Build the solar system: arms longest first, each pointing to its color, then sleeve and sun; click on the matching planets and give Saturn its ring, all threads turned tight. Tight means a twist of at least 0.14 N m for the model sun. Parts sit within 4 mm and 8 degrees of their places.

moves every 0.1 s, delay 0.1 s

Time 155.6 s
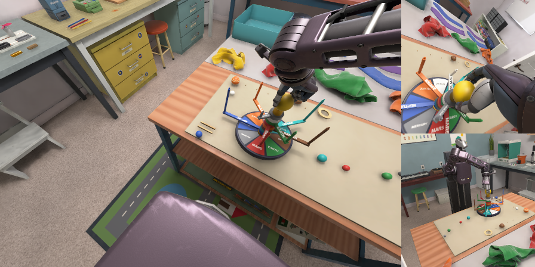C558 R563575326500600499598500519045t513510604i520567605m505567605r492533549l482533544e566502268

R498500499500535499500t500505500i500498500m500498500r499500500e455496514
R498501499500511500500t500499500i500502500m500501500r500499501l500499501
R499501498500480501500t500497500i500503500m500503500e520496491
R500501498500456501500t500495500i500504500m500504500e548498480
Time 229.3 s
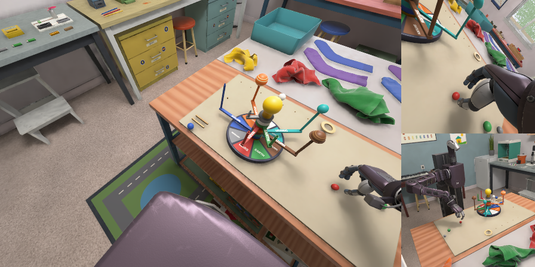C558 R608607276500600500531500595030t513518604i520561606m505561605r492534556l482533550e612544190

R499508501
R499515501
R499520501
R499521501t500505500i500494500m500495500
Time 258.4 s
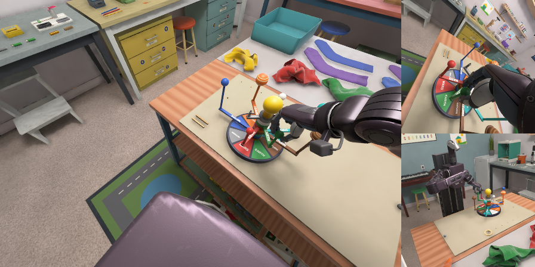C558 R554578300500600500463500593018t513523605i520553606m505554606r491535547l482536543e612545234

Rt500495500i500507500m500506500r500500501l500500501
Rt500497500r501498503l500498504
Ri500503500m500502500r500499505l500499503
Rl501498504
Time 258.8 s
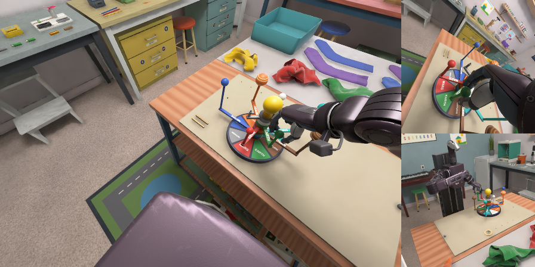C558 R554579300500600500463500593028t512519605i521560606m505560606r492534549l481534545e612545234

R499498500r500500502l500500502
R499492500r500500502
R499488500t500507500i499494500m500494500r500500503l501499503
R498488500r500500503
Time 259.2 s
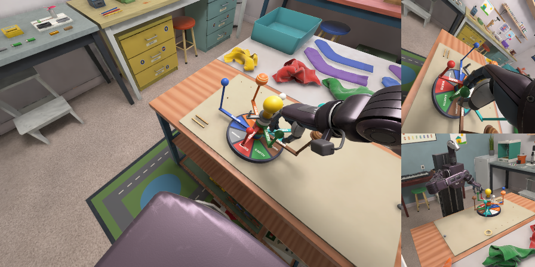C558 R554576300500600500463500593028t512519605i520559606m505560606r492534553l481534548e612544234

R499492500i500493500m500494500l501499502
Rt500506500i500493500m500494500
Rt500505500i500493500m500494500
R499502500t500506500i500493500m500494500
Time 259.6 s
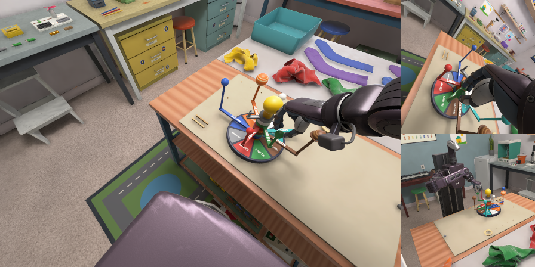C558 R554573300500600500463500593011t513527605i520551606m505551606r492534555l482533550e612543234

Rt500506499i500493499m500494499
R498502500t500506499i500494499m500494499
R498504500t500505500m500495500
R499507500t500504499i499498499m500498499
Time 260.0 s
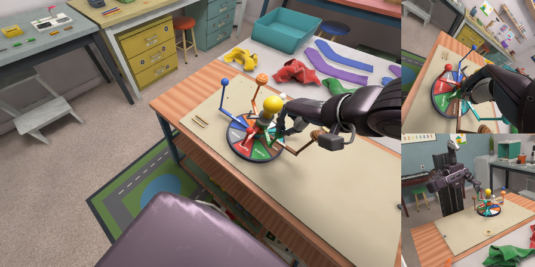C558 R554574300500600500463500593000t513534604i520543605m505544605r492534555l482533550e612543234

R499510500t502518492i497490496m499492495r500500498l500500499
R499513499t505534479i495483491m498484490l500500498
R499515500t506535478i494482491m498483490r500500497
R500517501t505530483i496487494m499486493l501500498
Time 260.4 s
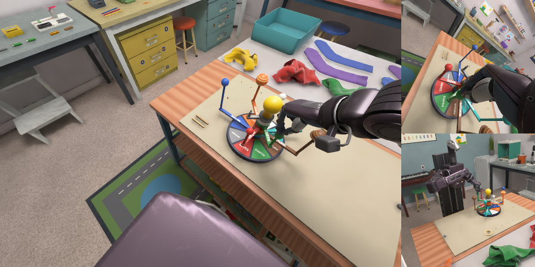C558 R554575301500600501463499593000t511537603i519539604m505540603r492534554l482533549e612544235

R500518502t505529483i496487493m499489493r500500498l501500498
Rt505529482i495487493m499489493r500500498
Rt506531481i495486492m499488492r500500498l500500498
Rt506532480m499487492r500500498
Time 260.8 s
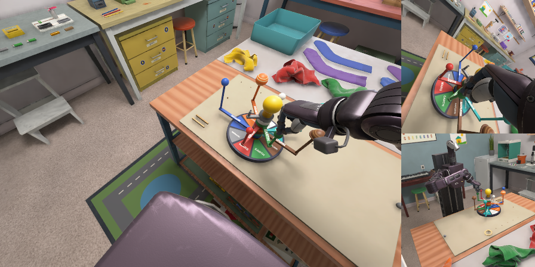C558 R554575301500600502463498593000t511538603i519539604m505539603r492534551l482533546e612544235

Rt507532479r500501498
R500516503t507533478i495485491m499486491l500501499
R500508503
R501499502r500501499
R504493499t505525485i497491495m499492494r500500501l500500501
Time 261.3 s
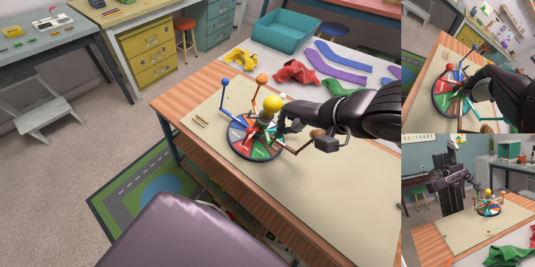C558 R554575300500600500463500593000t512538603i519537603m505539603r492535549l482534545e612544235

R510489493t502507496i500503499m500502499r500498503l500500502
R521490482t501486501i502516502m501516502r500499506l500499503
R533495473t500490502i501509501m500509502l500500502
R541502468500499500500t500481502i500516501m500516502e508502442
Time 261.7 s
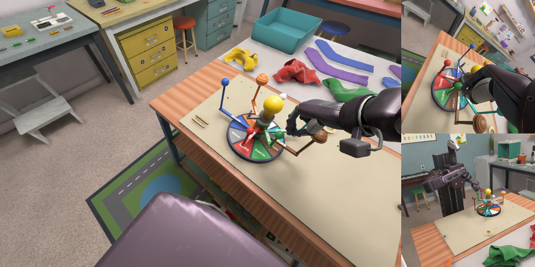C558 R562571294500600500463500593006t513531603i520549605m505550604r492534554l482533547e614543223

R545506468l500500501e503502441
R547511471r500500501l500500501
R548515474i500504500l501499502
R549519478
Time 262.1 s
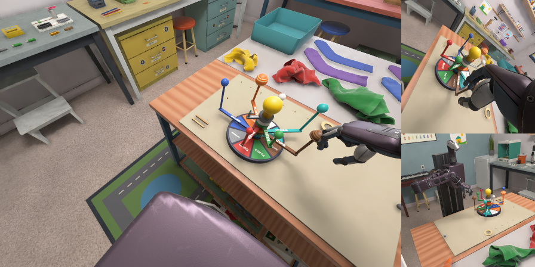C558 R581575282499600500462499593028t512519604i520559605m505560605r492534555l482533549e614546200

R549522481l500500501
R549525484
R549526487
R550526489500499499500
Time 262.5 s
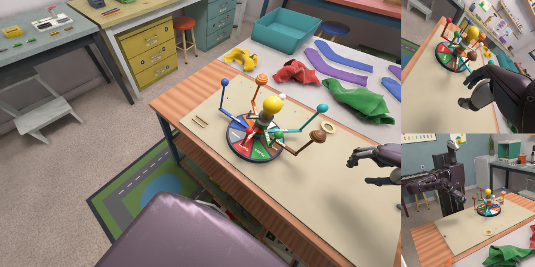C558 R601584275499600500462499593029t512519604i520560605m505560605r492534556l482533550e612549189

R551526489
R550525489
R550525488e501502503
R549525487500501499500
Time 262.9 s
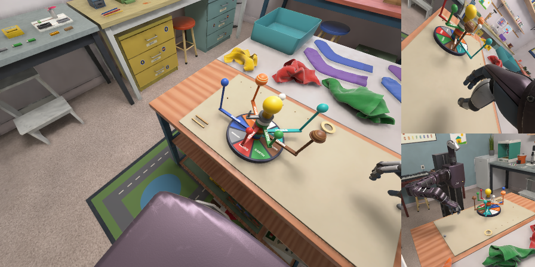C558 R622594270499600500462499592029t512519604i520560605m505560605r492534556l482533550e611551188

R549524487
R550525486
R548523486
R540520488
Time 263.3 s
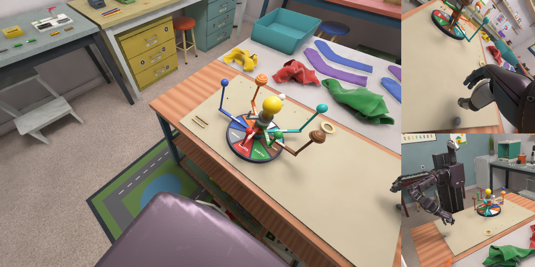C558 R642604265499600501462499593029t512519604i520560605m505560605r492534556l482533550e612554193

R529514492
R516508496
hold
hold
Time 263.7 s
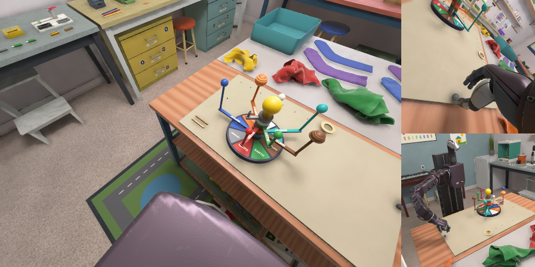C558 R651608262500600501462499593029t512519604i520560605m505560605r492534556l482533550e613557198

hold
R499507499
R499514498499501499500
R498519499
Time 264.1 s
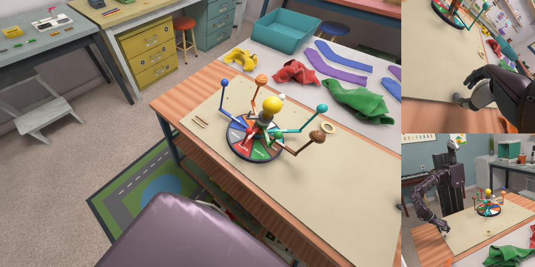C558 R651611262500600500463500593029t512519604i520560605m505560605r492534556l482533550e613558198

R498520499t500504500i500495500m500495500
R499517500
R499513500t500504500i500495500m500495500
Rt500504500i500495500m500495500
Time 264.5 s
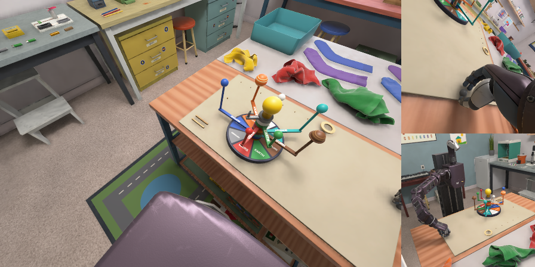C558 R650617262501600500463501593020t513522604i520556605m505555605r492534556l482533550e613560199

Ri500495500m500495500
Rt500503500i500495500m500495500
Rt500503500i500495500m500495500
Rt500499500i500494500m500500499
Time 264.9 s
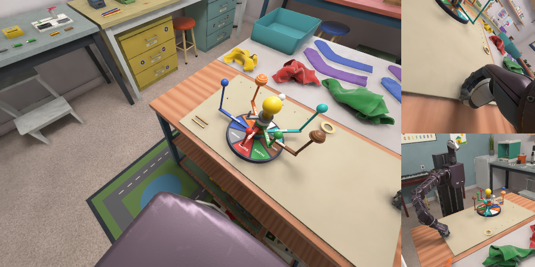C558 R650618262501600500463501593014t513524605i520550606m505550606r492534556l482533550e613560199

Rt500501499i500498499m500498499
Rt501508498i499497498m500496498r500500499
Rt502516496i499496498m500493498r500500497l501500498
Rt501514497m500495498
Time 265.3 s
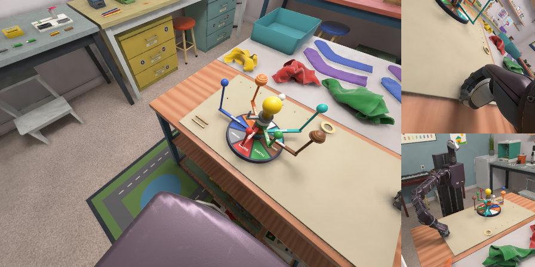C558 R650618262501600500463501593011t513525604i520549605m505549605r492534555l482533549e613560199

R498496500t501512497m500494498
R497486501i498494498m500493497r500500498l501500498
R489476504500499500500r500500498
R476469508500498500500t500512496r500500498l500500498e500483485
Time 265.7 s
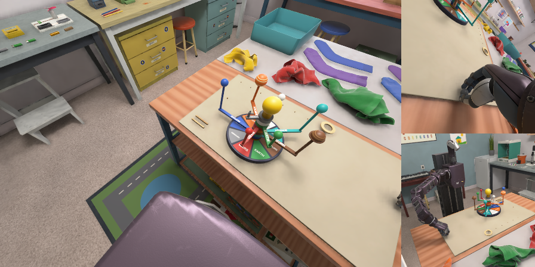C558 R649613262501600500463501593011t513526604i520549605m506549605r492534552l483533547e613558197

R464467510500497500500r500500498l500500498e499482482
R456468513500496500500t500513496r500500498
R453471514500495500500t501515495i499493497m499492496r500500498l500500498
R452473515500495501500t501516495i499492497m499491496r500501498
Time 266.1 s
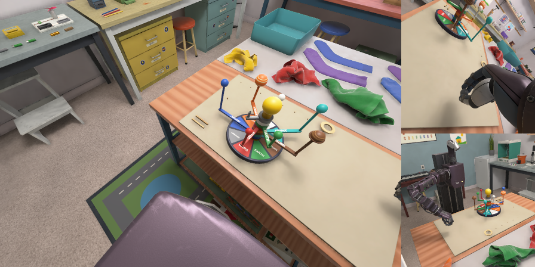C558 R633600267501600499458501591011t513526604i520549605m506549605r492533549l482533545e612553191

R451474515500495501500l500501499
R451474515500496501500i499493498
R451474516500496501500
R451474517500495501500r499501499l500501499
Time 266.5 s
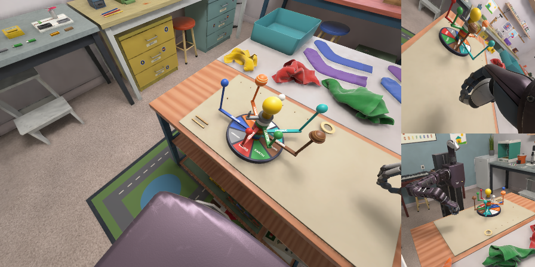C558 R614589273501600499453501588010t513526604i520548605m505549605r492534548l482534544e612550190

R452475517500495500500e504493512
R452477517500495500500e505490517
R451478518500496501500
R450480519500496501500
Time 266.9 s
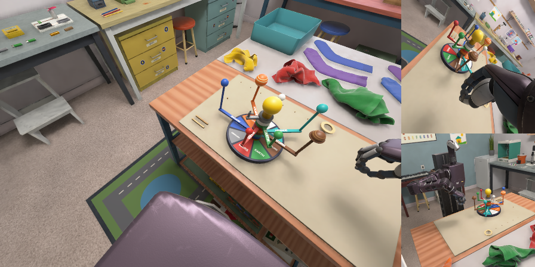C558 R595579280501600499447501585010t513526604i521548605m505549605r491535547l482535543e614547197

R449482520500496501500
R450485521500495500500
R449487523500495500500
R449490525500496500500
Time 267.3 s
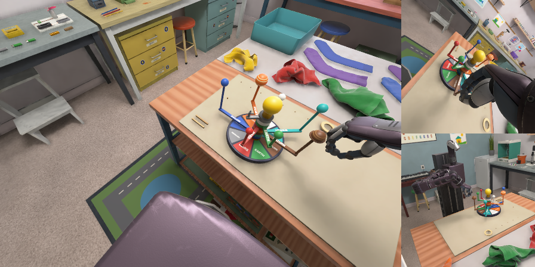C558 R575572288501600499442501581010t513526604i521548605m505549605r491535547l482535543e615544212

R450493527501496501500
R452497530501496501500e491491551
R454500533500496500500e487490553
R456503537500497500500e484492552
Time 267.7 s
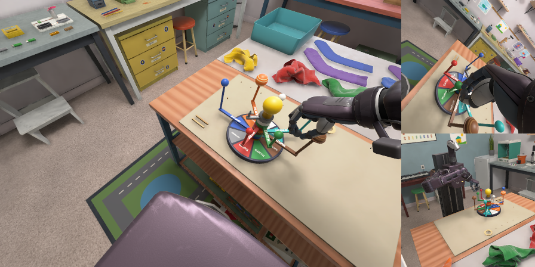C558 R555570300501600499437501578010t513526604i521548605m505549605r491535547l482535543e612541233

R460508540500497500500
R466511543501497500500
R474513541501497500500
R483512534
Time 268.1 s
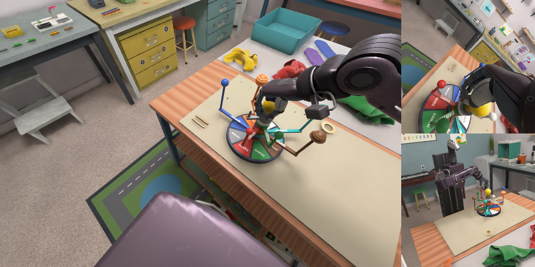C558 R542573316501600499434501575010t513526604i521548605m505549605r491535547l482535543e603542253

R491509523
R497505510
hold
hold
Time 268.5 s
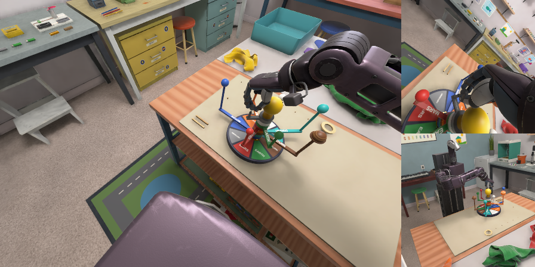C558 R540576322501600499434501575010t513526604i521548605m505549605r491535547l482535543e600543257

hold
R499504500501500501500
R499508500
R499510500
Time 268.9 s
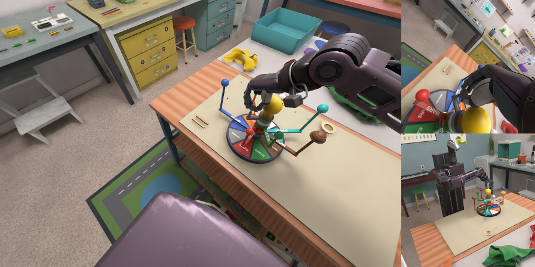C558 R540577322500600500434500575010t513526604i521548605m505549605r491535547l482535543e600544257

R499510500
hold
R499503500
hold
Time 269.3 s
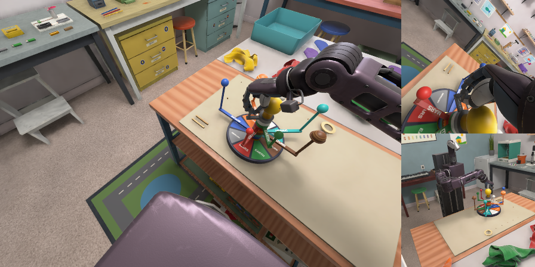C558 R540579322500600500434500575010t513526604i520548605m505549605r491535547l482535543e600546257

hold
hold
hold
R499502500
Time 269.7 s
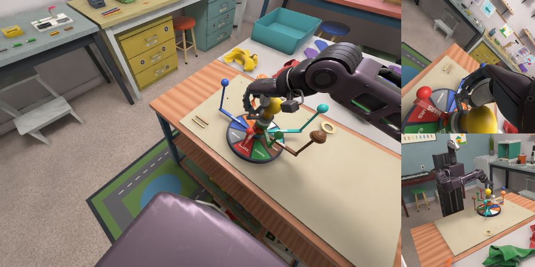C558 R540579322500600500434500575010t513526604i521548605m505549605r491535547l482535543e600546257

hold
hold
hold
Rt500508498i499497499m500495498
Rt500501500i500499500m500499500
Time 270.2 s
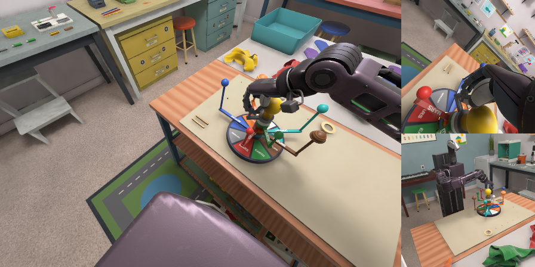C558 R540579322500600500434500575010t513526604i520548605m505549605r491535547l482535543e600546257

Rt500498500i500502500m500502500
Rt500496500i500504500m500504500
Rt500496500i500505500m500505500
hold
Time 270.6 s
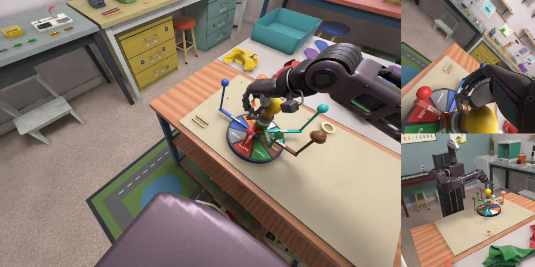C558 R540579322500600500434500575018t513522605i521552606m505553605r491535547l482535543e600546257

Rt500500499i500504500m500503500r500499503l500500502
Rt500501500l500499502
Ri499502500r500498504l500498505
Rm500501500r500499505l500499503
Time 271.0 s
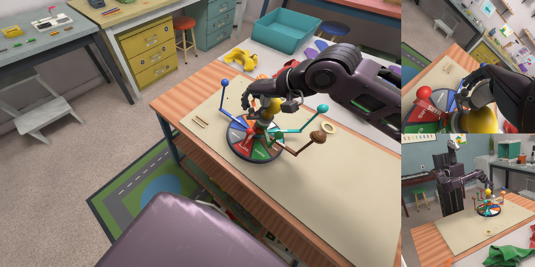C558 R540579322500600500434500575022t513522604i520556606m505556606r491534550l482534545e600546257

R499498500r500500504
R499494499r500501503l501500501
R499491499t499506500i500494500m500494500l501500503
R499492499r500500501
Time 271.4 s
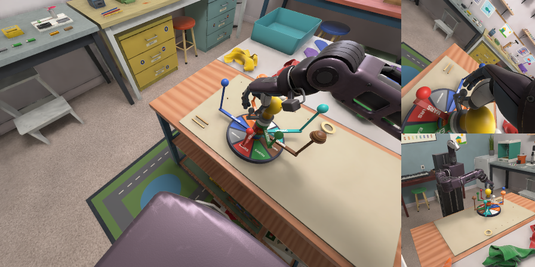C558 R540577322500600500434500575020t513523605i520555606m505555606r492534555l482533548e600545257

R499495499t500506500i500494500m500494500r500500501l500500502
Rt500505500i500494500m500494500
R499501500t500505500i500494500m500494500
R499502500t500505500i500493500m500494500
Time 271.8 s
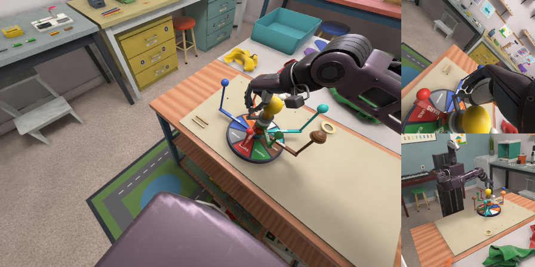C558 R540576322500600500434500575005t513530605i520547606m505547606r492534556l482533550e600544257

R499504500t500506499i500494499m500495499
R499508499i500497499m500498499
R499511499t501512496i498493497m499494497r500500499l500500499
R499513499t504526487i496487494m498487493r500500497l500500498
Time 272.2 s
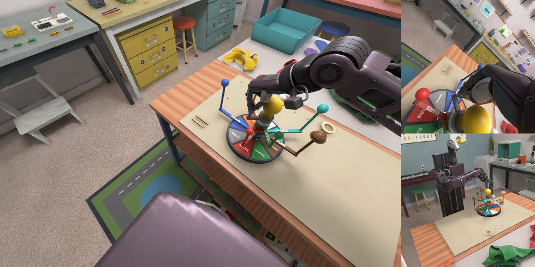C558 R540577322500600501434499575000t512534604i520542605m505544604r492534555l482533550e601545257

R500516499t504527486i496487494m499486493
R500518499t503521490i497491496m499489495l501500498
R499519500t502515494i497494497m499496498r500500498l501500498
Rt502507497i498496498m501499499r500501498
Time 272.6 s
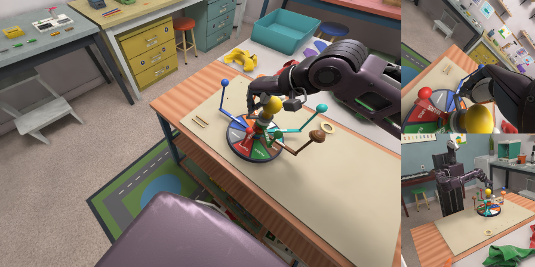C558 R540577323499600502434498575000t511537603i520541605m504539603r492534552l482533547e601546258

R500518503t502504499i499497499m501501501r500501499
hold
hold
R500508502r500500501l500500501
R501498502e500491499
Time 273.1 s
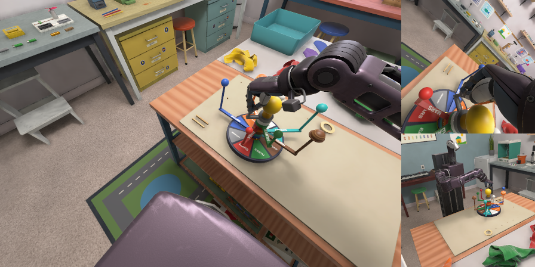C558 R540577323500600502434498575000t512535604i520541605m504538602r492535552l482533547e601546258

R502487502t501502499i499500500m501504502r500500502l500500501
R506476501500502500500t500497500i500505500m501507502l500500501
R516469498500506500500t500487500i501513500m501515501r500499503l500500501
R529468496500510500500t500493501i501508500m500508501r500500502l500500501
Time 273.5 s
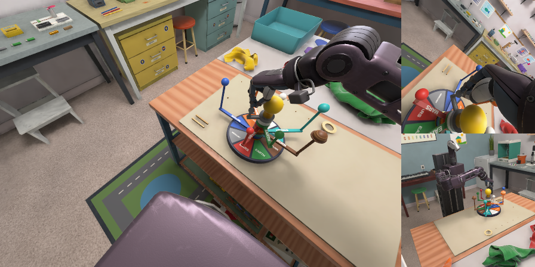C558 R542570322500600500435500576000t512534604i520544605m505544604r492534553l482533548e601539255

R543477496500513500500t500485500i500516500m500515500l500500501
R551489498500515500500t500495500i500506500m500505500r500500501l500500501
R554504501500516500500t500486500i500514500m500514500
R553515503500516500500t500496500i500504500m500504500e512504477
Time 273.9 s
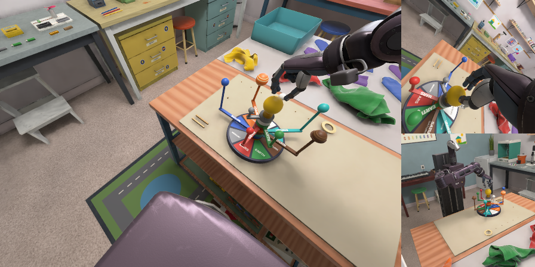C558 R560562321499600500450499587024t512521604i520558605m506558605r492534555l482533549e607537245

R551524504500516499500t500486500i500513500m500513500
R549528505500516499500t500496500i500503500m500503500
R547531505500516499500t500486500i500514500m500513500
R547532506500516500500t500496500i500503500m500503500
